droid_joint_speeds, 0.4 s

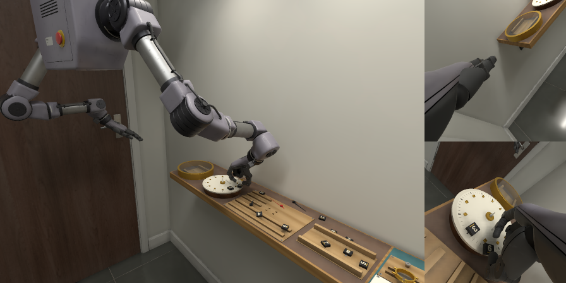R joints -5 39 79 83 -74 -102, 349 -423 38, 13 5 -99, 14 99 7, 13, tips 15 26 109, 23 66 110, 5 43 74, -11 40 66, -27 38 60. L joints -40 10 131 27 -58 -33, 241 239 108, 0 0 -100, -82 57 -1, 29, tips 56 -104 75, 30 -143 96, 5 -153 102, -20 -145 97, -44 -123 85. Torso joints 660. Base. Camera -418 -856 466, 77 58 -28, 60 -80 0

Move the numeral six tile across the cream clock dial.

[0.05, -0.06, -0.11, -0.06, -0.01, -0.09, 0.86, 0.000, 0.000, 0.000, 0.000, 0.000, 0.000, 0.000, 0.000, 0.000, 0.000, 0.000, 0.000, 0.000, 0.000, 0.000, 0.00, 0.00, 0.00, 0.00, 0.00, 0.00, 0.70, 0.000, 0.000, 0.000, 0.000, 0.000, 0.000, 0.000, 0.000, 0.000, 0.000, 0.000, 0.000, 0.000, 0.000, 0.000, 0.000, 0.000, 0.000, 0.000]
